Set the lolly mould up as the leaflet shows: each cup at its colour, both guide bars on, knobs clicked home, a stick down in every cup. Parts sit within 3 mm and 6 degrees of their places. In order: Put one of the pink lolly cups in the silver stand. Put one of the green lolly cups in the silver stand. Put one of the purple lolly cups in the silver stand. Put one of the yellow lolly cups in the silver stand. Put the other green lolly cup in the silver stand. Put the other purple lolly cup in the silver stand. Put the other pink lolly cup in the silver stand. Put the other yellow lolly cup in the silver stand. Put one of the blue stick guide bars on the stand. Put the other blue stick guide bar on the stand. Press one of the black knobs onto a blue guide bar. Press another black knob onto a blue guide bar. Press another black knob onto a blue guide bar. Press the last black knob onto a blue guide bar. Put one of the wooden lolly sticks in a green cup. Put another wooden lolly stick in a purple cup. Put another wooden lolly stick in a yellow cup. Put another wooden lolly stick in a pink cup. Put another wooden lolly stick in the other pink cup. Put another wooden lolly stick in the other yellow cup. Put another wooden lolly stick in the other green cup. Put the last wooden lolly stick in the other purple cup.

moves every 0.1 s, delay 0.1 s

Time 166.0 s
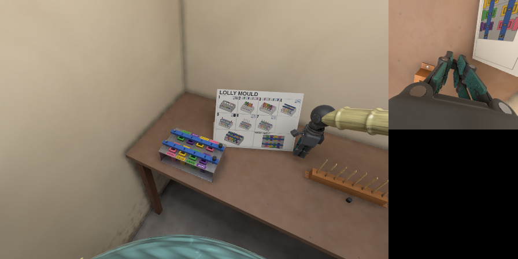C545 R625676394500600501537499593013e657556295

R449487509500491500500
R448488509500490501500
R448487509500490501500
R448488509500490500500
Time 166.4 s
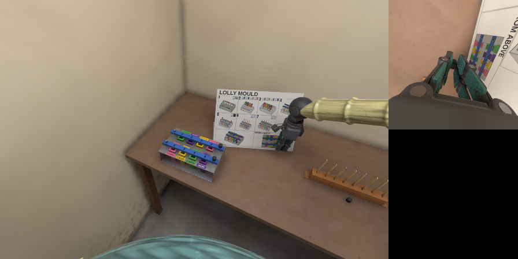C545 R600670398500600500520500598013e647551306

R448488508500490500500
R448488508500490500500
R448488509500491500500
R448489509500491501500
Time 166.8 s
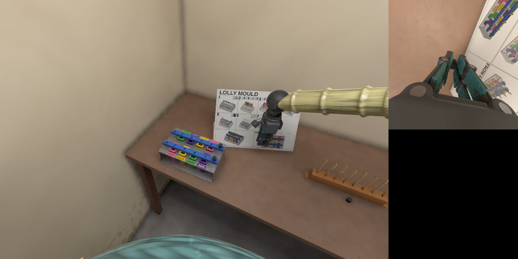C545 R580665401501600500507500600013e639549314

R449489509500490501500
R449489508500490500500
R448488508500490500500
R448488508500490500500
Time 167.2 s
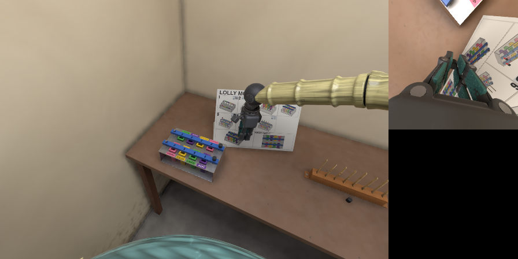C545 R557660405500600500492500600013e626548323

R448489508501490500500
R449489509501490500500
R448489509500490501500
R449491508500491501500
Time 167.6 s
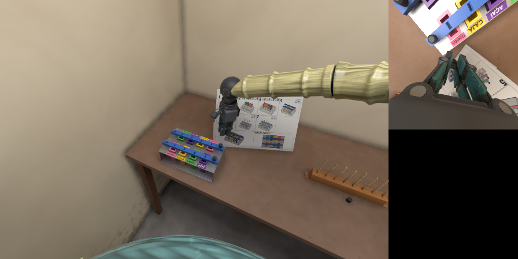C545 R534655409501600500477500597013e612547331

R448492508500491500500
R448493509501490500500e458501516
R448494509501490500500
R449495508501490500500
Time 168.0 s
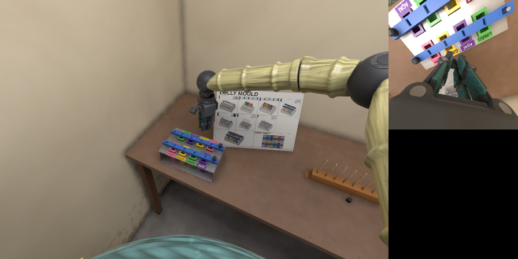C545 R508651413500600500461500592013e590549340

R453497508500491500500
R458500507500492501500
R461502506501493501500
R468505505501494500500
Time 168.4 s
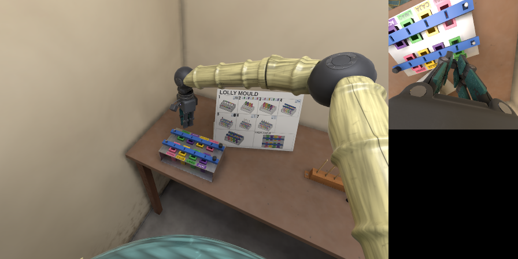C545 R488650416500600499449501586013e574553344

R474507504500495500500
R481510503500496500500
R488512502
R495510501
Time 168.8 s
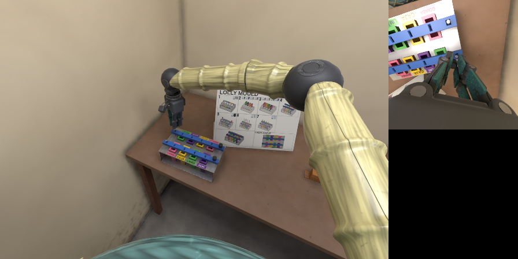C545 R478653418500600499443501582013e567557346

R499507499
hold
hold
R500500500
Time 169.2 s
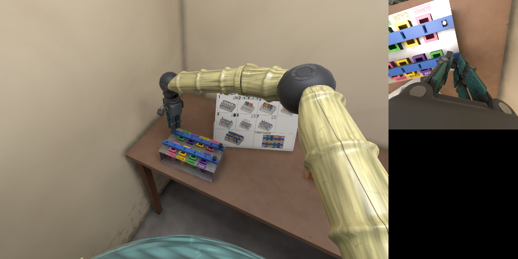C545 R477656418500600500443500582013e565559346

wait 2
R499501500
R498503500
R499506500
R500507500
